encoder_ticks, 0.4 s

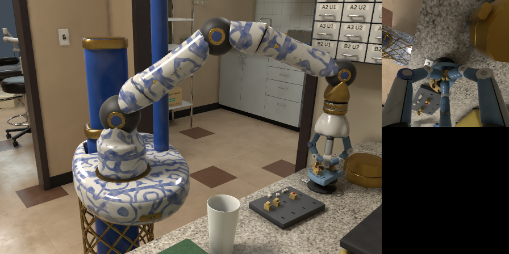R joints -68 44 -7 67 3 69 48, 314 513 59, 2 -2 -100, 97 25 2, 14, tips 0 -15 133, 14 8 133, -13 7 132. Torso joints 518. Base. Camera 995 -148 463, -88 34 -32, 35 94 1
1270,2551,1967,2815,2086,2833,2590,14,0,-15,133,14,8,133,-13,7,132,518,0,0,2048

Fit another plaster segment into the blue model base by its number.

1270,2552,1967,2815,2086,2833,2589,20,0,-18,133,15,9,133,-16,9,132,518,0,0,2048
